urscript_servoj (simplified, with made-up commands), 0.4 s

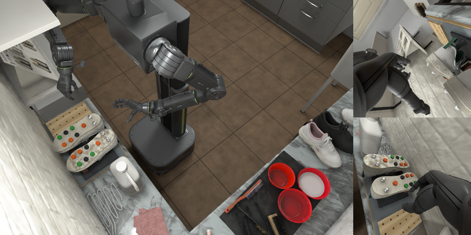R joints 81 58 -100 136 48 -55 56, 393 -104 304, -8 4 -100, 82 58 -4, 18, tips 13 18 105, 13 60 105, 6 36 62, -9 33 56, -18 33 50. L joints -44 21 -26 115 -14 27 -84, 269 59 201, 100 -3 7, 3 100 -1, 81, tips 12 18 99, 18 -96 101, 3 -98 101, -11 -98 98, -23 -96 80. Torso joints 861. Base. Camera 463 710 1271, -32 -37 -87, -76 65 0
right: servoj([1.4131, 1.0046, -1.7507, 2.3696, 0.8349, -0.9648, 0.9789])
right: rq_move(197)
right: set_thumb([0.013, 0.018, 0.105])
right: set_index([0.013, 0.060, 0.105])
right: set_middle([0.006, 0.036, 0.062])
right: set_ring([-0.009, 0.033, 0.056])
right: set_little([-0.018, 0.033, 0.050])
left: servoj([-0.7716, 0.3729, -0.4560, 1.9990, -0.2372, 0.4721, -1.4610])
left: rq_move(0)
left: set_thumb([0.012, 0.018, 0.099])
left: set_index([0.018, -0.096, 0.101])
left: set_middle([0.003, -0.098, 0.101])
left: set_ring([-0.011, -0.098, 0.098])
left: set_little([-0.023, -0.096, 0.080])
set_torso([0.861])
set_base([0.000, 0.000, 0.0000])

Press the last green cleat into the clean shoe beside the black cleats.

halt
